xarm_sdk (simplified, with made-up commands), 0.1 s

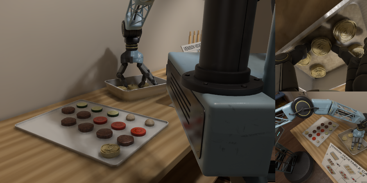R 915 302 35, 0 -4 -100, -5 -100 4, 52, tips 0 -38 176, 30 112 167, 0 37 178, -30 118 163. Camera -340 304 398, 95 -2 -31, -2 -100 2
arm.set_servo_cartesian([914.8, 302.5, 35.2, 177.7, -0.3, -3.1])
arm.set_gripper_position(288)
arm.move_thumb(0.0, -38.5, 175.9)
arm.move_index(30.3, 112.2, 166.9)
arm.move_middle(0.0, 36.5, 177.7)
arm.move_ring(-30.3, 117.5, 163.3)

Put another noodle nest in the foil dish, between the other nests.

arm.set_servo_cartesian([914.6, 302.7, 34.6, 177.7, -0.4, -3.1])
arm.set_gripper_position(274)
arm.move_index(30.3, 112.8, 166.7)
arm.move_middle(0.0, 35.0, 177.7)
arm.move_ring(-30.3, 118.0, 162.8)
